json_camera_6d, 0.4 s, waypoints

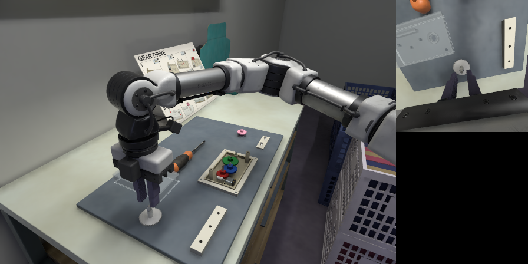R -103 135 488, 1 88 47, 88 22 -43, 22. Camera 418, 0 -88 -47
{"arm": {"position": [-0.103, 0.135, 0.488], "rotation": [0.483, -0.416, 0.771, 0.876, 0.216, -0.432], "gripper": 0.022}}

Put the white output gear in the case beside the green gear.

{"arm": {"position": [-0.104, 0.167, 0.505], "rotation": [0.483, -0.409, 0.775, 0.876, 0.220, -0.430], "gripper": 0.022}}
